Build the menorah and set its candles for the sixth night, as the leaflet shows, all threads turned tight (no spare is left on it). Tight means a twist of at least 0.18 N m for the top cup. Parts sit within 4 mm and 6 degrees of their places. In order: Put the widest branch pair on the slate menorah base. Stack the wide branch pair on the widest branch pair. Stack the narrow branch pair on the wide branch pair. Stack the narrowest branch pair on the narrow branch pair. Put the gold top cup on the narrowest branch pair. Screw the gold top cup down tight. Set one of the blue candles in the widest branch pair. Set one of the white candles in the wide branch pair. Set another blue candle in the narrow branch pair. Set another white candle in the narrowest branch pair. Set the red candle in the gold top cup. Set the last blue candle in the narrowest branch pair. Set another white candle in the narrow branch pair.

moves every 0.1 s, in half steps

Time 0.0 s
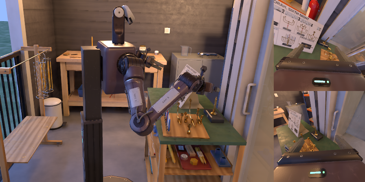C519 R603599564557534575580497440110e510621487 L553603694592537485502458409110e436624689

R499502496 L499500496
B500500498
B499502493
B497504487
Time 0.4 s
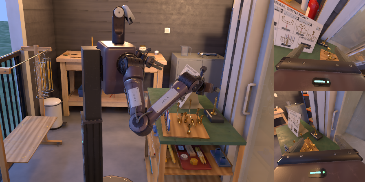C519 R602599563558534574579497439110e509621487 L554603693591537484501458409110e436624690

B496505480
B495507474
B493509467
B492510461
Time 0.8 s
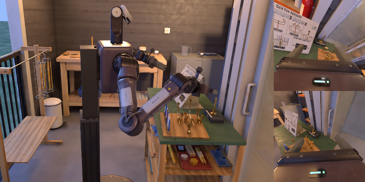C519 R596598554564534569574497433110e498621486 L559602687590537476493458409110e442624694

B490512455
B487515449
B486518444
B485521439
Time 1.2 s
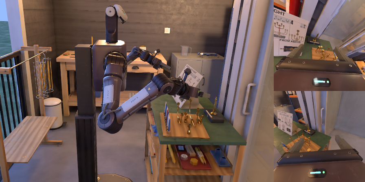C519 R581598536575533557562497421110e477621485 L567602674585536461478458412110e454623700

B486522436
B489520435
B491520431
B491520428
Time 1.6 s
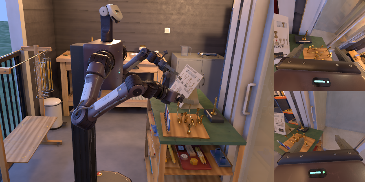C519 R560600518585533540543498410110e447621492 L576603656574537444459459418110e471623708

L508500497 B491519425
B490518420
B487519417
B485520416
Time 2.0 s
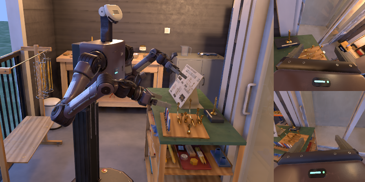C519 R533598506592534518520497402110e417621505 L582602636559537428441458431110e490623709

B484521415
B485521416
B485521417
B486520418
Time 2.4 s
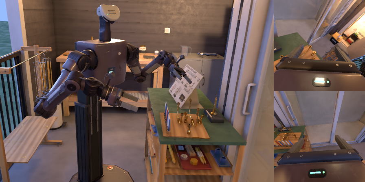C519 R501600496594534494494497400110e388621528 L581603609538537415425458448110e511623707

B486520420
B486520423
B486520426
B486520428
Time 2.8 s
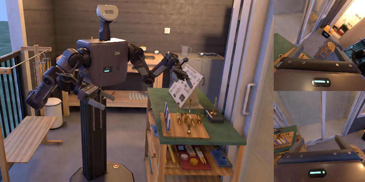C519 R470599498590534472471497404110e368621555 L574603589517537409415458467110e528624699

B487519432
B488517436
B489515440
B490514445
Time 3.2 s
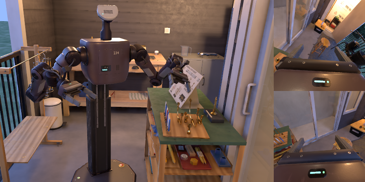C519 R448599503584534457455497411110e356621581 L567603574501537407411458483110e542624690

B490513450
B491512456
B493510462
B494508468
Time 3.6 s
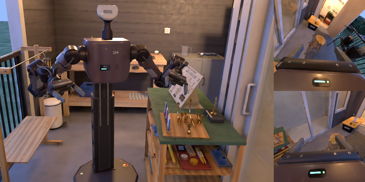C519 R430599511576534444442497419110e351621600 L558603563487537408409458496110e551624682

B495507474
B496505480
B497503487
B499501494
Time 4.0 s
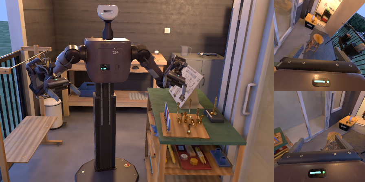C519 R424599514573534441438497422110e350621609 L555603560482537409409458501110e554624678

hold
hold
hold
hold
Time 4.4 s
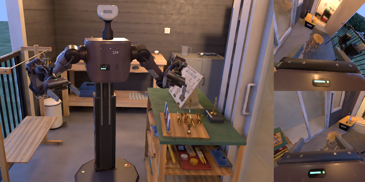C519 R423599514573534440438497422110e349621609 L555603559482537409409458501110e554624677

hold
hold
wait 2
L499498501
L494496500500502497500
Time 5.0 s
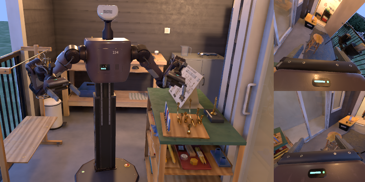C519 R423599514573534440438497422110e349621609 L555603559482537409409458501110e554624677

L487494496500506494500
L479490490501508493500
L473488485501512490500
L466488484501516487500
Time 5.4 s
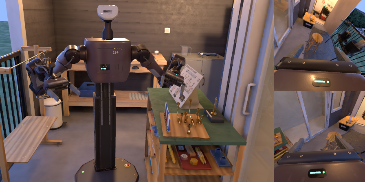C519 R423599514573534440438497422110e349621609 L550601557478539411407464507110e559621675

L462488485503518483500
L457490487504518479500
L456494488504518476500
L459498491507520473500
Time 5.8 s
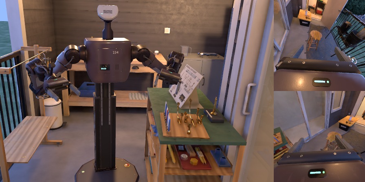C519 R424599514573534440438497422110e349621609 L541599553473545415404478519110e569612670

L466502495508520472500
L476508499511518469500
L487514504512516464500
L502518510513512463500e537418485
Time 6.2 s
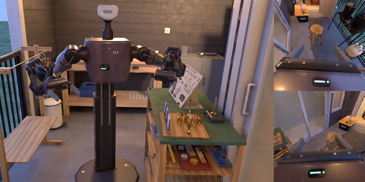C519 R423599514573534440438497422110e349621609 L536601552474557422405497530110e579595665

L517522517515508464500e527414490
L536522523516504463500e521402504
L553522532518498461500e514394514
L569518538516494463500e505398521
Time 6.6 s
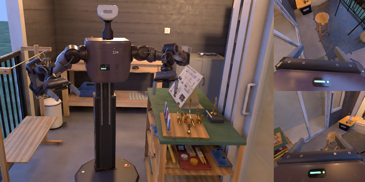C519 R423599514573534440438497422110e350621609 L541606555489572431409520536110e584575665

L586514547518490464500e494402535
L596508553518486467500e485412541
L604498562516480469500e477418544
L606494572515476470500e470428549
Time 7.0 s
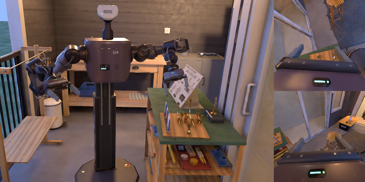C519 R423599514573534440438497422110e350621609 L564608567518580443414541530110e581554674

L603490577514476474500e463436553
L598484583512474479500e460448553
L592482586510472481500e459458552
L582482588508472486500e456466549
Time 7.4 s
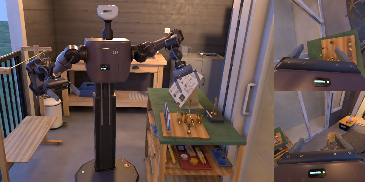C519 R423599514573534440438497422110e350621609 L583606582540580455417552519110e571541687

L572482586507474487500e456472546
L560484582504474490500e458480540
L547486576504476493500e464484535
L538488567503480494500e467490529
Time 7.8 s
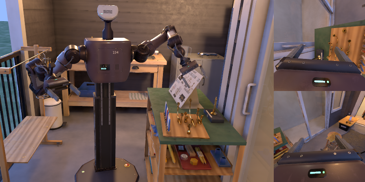C519 R424599514573534440438497422110e350621609 L600602603555578469419559504110e561536697

L529490556501484496500e472494526
L521494545500488497500
L512496531501492499500
L506496517501494499500
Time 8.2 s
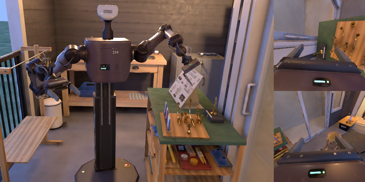C519 R424599514573534440438497422110e350621609 L605601612559577475420560496110e555535702

hold
hold
L499500501
hold
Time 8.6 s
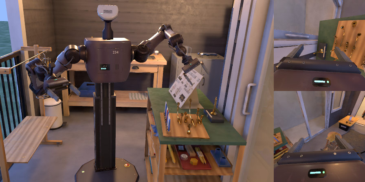C519 R424599514573534440438497422110e350621609 L605601613560576476421561495110e555535701

L499502501500500503460
L497518503502500507460
L496538504504500513460
L494562506509500522460
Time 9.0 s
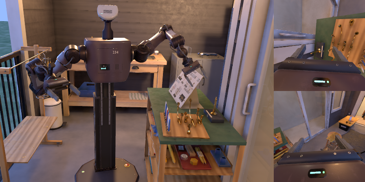C519 R423599514573534440438497422110e350621609 L604605613556580478418556496094e557535700

L494578506512500528460
L493586504512500531460
L492590506513500532464
L490590507513500532500
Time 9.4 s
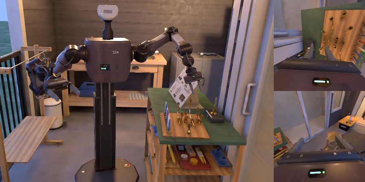C519 R424599514573534440438497422110e350621609 L603624614535592486407536501039e565538693

L490590507513500532500
L490592507513500532500
L489594506513500532500
L490594504510500527500
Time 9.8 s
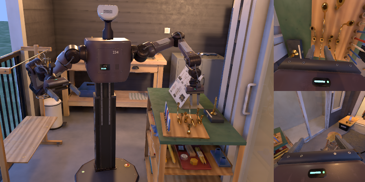C519 R424599514573534440438497422110e350621609 L601645615511599496401511503032e575547683

L493588504507500521500
L496564504504500513500
L496540504
L497516503500500500500
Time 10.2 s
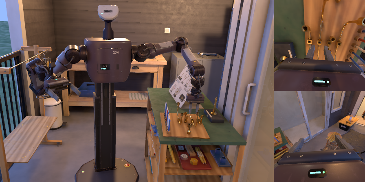C519 R424599514573534440438497422110e350621609 L601661616500600500400500503032e580554677

hold
hold
hold
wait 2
L497496503
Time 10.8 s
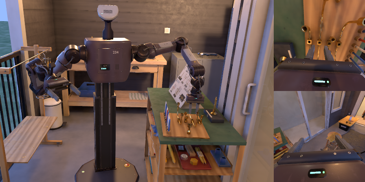C519 R424599514573534440438497422110e350621609 L601661615500600500400500503032e580555677

hold
hold
L497500500
L497512500
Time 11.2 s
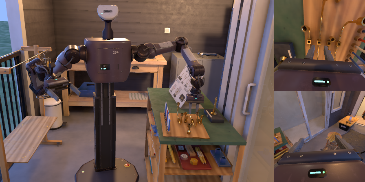C519 R424599514573534440438497422110e350621609 L600661615500600500400500504032e580555677

L499528501
L500540503500502500500
L499544501
L499538501
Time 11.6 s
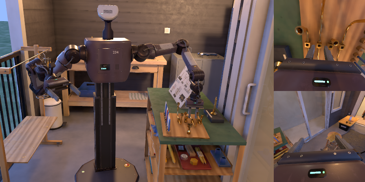C519 R424599514573534440438497422110e350621609 L600670615500600500400500504032e581558674

L499528501
L499514501
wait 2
L499498501500500500468
hold
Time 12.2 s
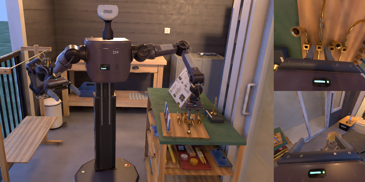C519 R424599514573534440438497422110e350621609 L600673615500600500400500504032e582561673

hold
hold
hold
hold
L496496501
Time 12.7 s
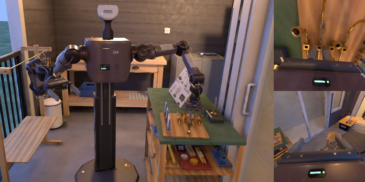C519 R424599514573534440438497422110e350621609 L600673615500600500400500504019e582561673

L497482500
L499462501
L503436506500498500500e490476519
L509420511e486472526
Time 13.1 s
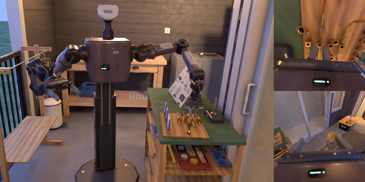C519 R424599514573534440438497422110e350621609 L601665615500600500400500504016e581557676

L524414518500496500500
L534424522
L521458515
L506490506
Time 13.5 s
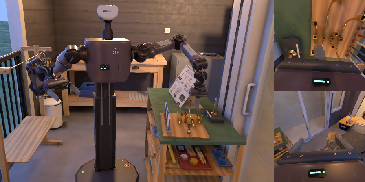C519 R424599514573534440438497422110e349621609 L606651619500600500400500502000e577551680

hold
hold
L486502495500502500532
L476510488
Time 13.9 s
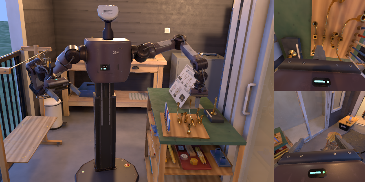C519 R424599514573534440438497422110e349621609 L606651619500600500400500502000e578551680

L473526485500502500500
L474540486
L483540492499502499500
L491528497
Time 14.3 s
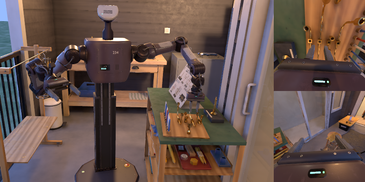C519 R424599514573534440438497422110e349621609 L601658615500600500400500504032e579555677

L496514501
hold
L499498501
hold
L500500500
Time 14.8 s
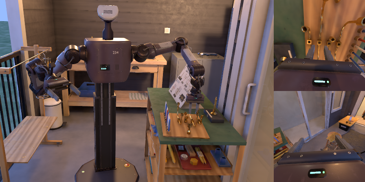C519 R424599514573534440438497422110e349621609 L600660615500600500400500504032e580555677

L499512501
L499526501
L499540501
L499544501
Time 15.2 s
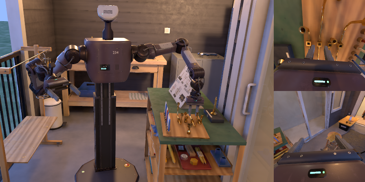C519 R424599514573534440438497422110e349621609 L601666615500600500400500504032e581558675

L499540501
L499528501500502500500
L497514503
hold
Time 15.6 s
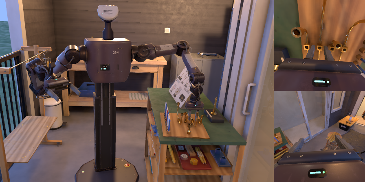C519 R424599514573534440438497422110e349621609 L601673615500600500400500505032e582561673

hold
L499498501500500500468
hold
hold
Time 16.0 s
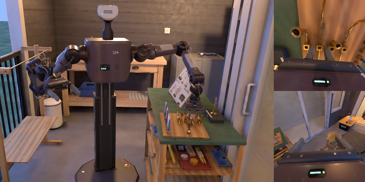C519 R424599514573534440438497422110e349621609 L601673615500600500400500505031e582561673

hold
hold
hold
L499494501
L499480501
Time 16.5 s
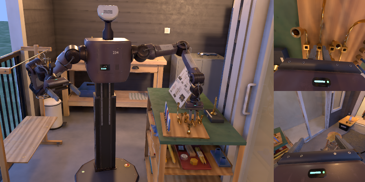C519 R424599514573534440438497422110e349621609 L601673615500600500400500505019e582561673

L499462501499498499500
L503438506
L510416510500496500500
L526410516
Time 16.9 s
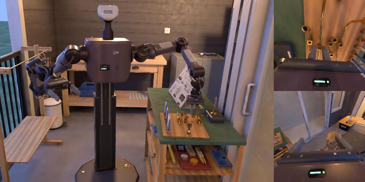C519 R424599514573534440438497422110e349621609 L602661616500600500400500503019e579554677

L542414526500496500500
L559426537e486480520
L570440545500496500500e492488511
L577450549
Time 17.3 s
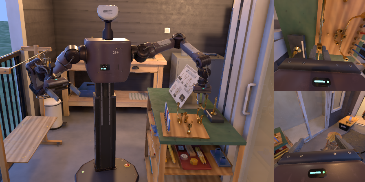C519 R424599514573534440438497422110e349621609 L612646622500600499400500501019e576548682

L580454552501496499500e498482490
L580454549501496499500e501476479
L577456549e502472469
L576460548500498500500e506480465
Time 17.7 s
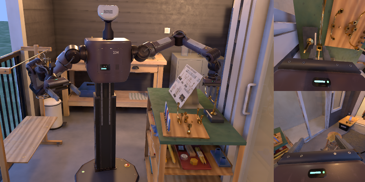C519 R424599514573534440438497422110e349621609 L633635634500600500400500498019e576543678

L570466545500496500500e508486460
L552482533e509494464
L531500519e508506477
L513508510e505508489
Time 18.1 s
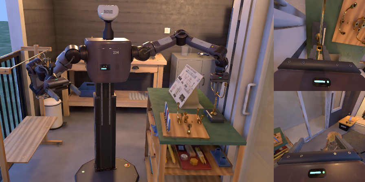C519 R424599514573534440438497422110e349621609 L644631641499600500400499497019e578542671

L500508506
L497502503
L496500501
hold
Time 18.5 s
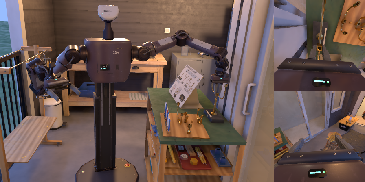C519 R424599514573534440438497422110e349621609 L645633642500600500400500497019e578543670

hold
hold
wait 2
L494496503
hold
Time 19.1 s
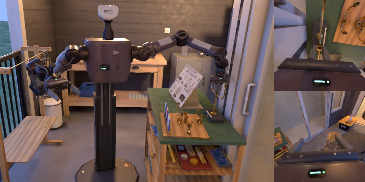C519 R424599514573534440438497422110e349621609 L645634642500600500400500497019e578543671

hold
hold
L497510503
L497526503
L496532501
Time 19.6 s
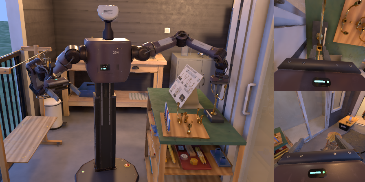C519 R424599514573534440438497422110e349621609 L645637642500600500400500497019e579544671

L496532501
L496542501
L496556501
L497568503
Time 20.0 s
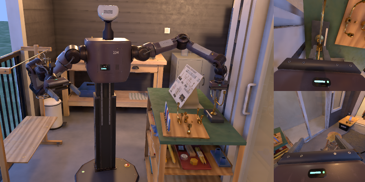C519 R424599514573534440438497422110e349621609 L645647642500600500400500497019e580549671

L497570503
L496554501
L496534501500500497500
L496514501
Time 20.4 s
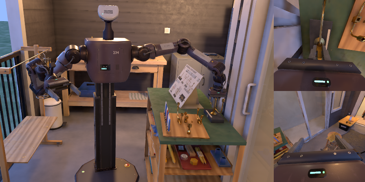C519 R424599514573534440438497422110e349621609 L645659642500600500400500497019e582557670

hold
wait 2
L496498501500500500513
hold
hold
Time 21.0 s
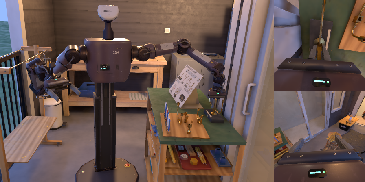C519 R424599514573534440438497422110e349621609 L645660642501600500400501497019e582557670

hold
hold
L499498501
L499494501
